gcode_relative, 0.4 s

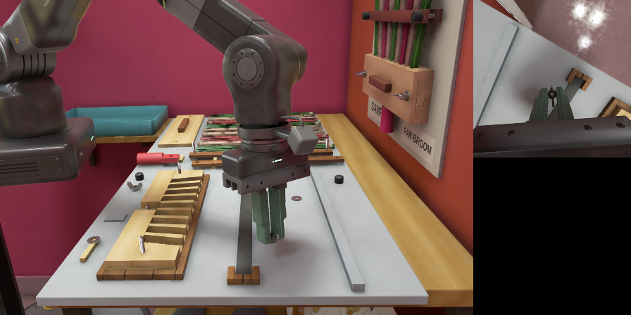R 515 -503 65, 2 -10 -99, -92 -38 2, 13. Base. Camera 406 -969 349, 13 93 -34, 99 -15 -4

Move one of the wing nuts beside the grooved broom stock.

G91 G1 X-74.2 Y-7.8 Z-13.5 A0.2 B-0.6 C-24.1 S0.1
